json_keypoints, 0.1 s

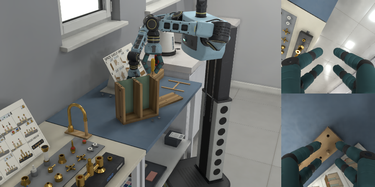R 367 -322 894, -1 0 -100, 100 -4 -1, 26, tips 19 -21 131, 19 21 131, -19 21 131, -19 -21 131. L 473 325 1271, 8 18 -98, -96 28 -3, 18, tips 19 17 131, 19 -17 131, -19 -17 131, -19 17 131. Base. Camera 1009 1744 1869, -29 -86 -43, -95 32 0
{"right": {"points": [367.8, -321.6, 1014.4, 343.9, -320.5, 894.6, 389.4, -322.5, 894.2], "thumb": [18.6, -20.6, 131.5], "index": [18.6, 21.2, 131.3], "middle": [-18.6, 20.7, 131.1], "ring": [-18.6, -20.7, 131.1]}, "left": {"points": [463.3, 304.1, 1389.0, 455.3, 330.7, 1270.7, 491.5, 320.0, 1271.9], "thumb": [18.6, 16.9, 131.1], "index": [18.6, -17.1, 131.4], "middle": [-18.6, -17.2, 131.4], "ring": [-18.6, 17.4, 131.1]}, "base": [0.0, 0.0, 0.000]}

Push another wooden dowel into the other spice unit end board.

{"right": {"points": [366.3, -324.6, 1005.8, 343.8, -323.8, 885.8, 389.3, -326.0, 885.8], "index": [18.6, 21.3, 131.3]}, "left": {"points": [463.0, 304.5, 1388.9, 455.2, 330.9, 1270.6, 490.9, 320.3, 1271.8], "thumb": [18.6, 16.2, 131.2], "middle": [-18.6, -17.2, 131.7], "ring": [-18.6, 17.2, 131.3]}, "base": [0.1, 0.1, 0.000]}
